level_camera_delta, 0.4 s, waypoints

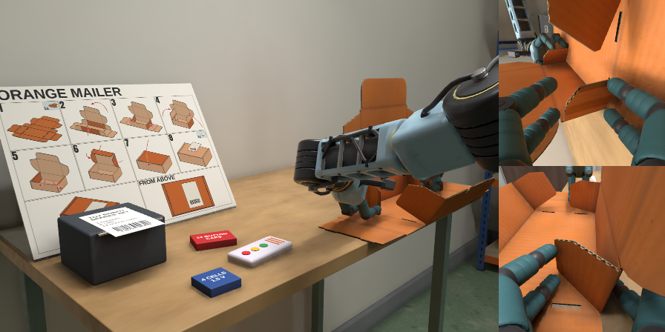R 375 246 1025, -64 30 -70, -75 -4 67, 48, tips 18 -32 131, 19 32 131, -19 31 131, -19 -32 131. L 237 222 860, 60 39 70, -25 92 -29, 48, tips 19 33 131, 19 -32 131, -19 -32 131, -19 32 131. Base. Camera 1057, 0 19 98, 100 1 0

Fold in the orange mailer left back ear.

R500507499502500501485t500500500i500493500m500500500r500502501 L547493541503505497500t500500501i500500500m500500500r500500500 B500500500
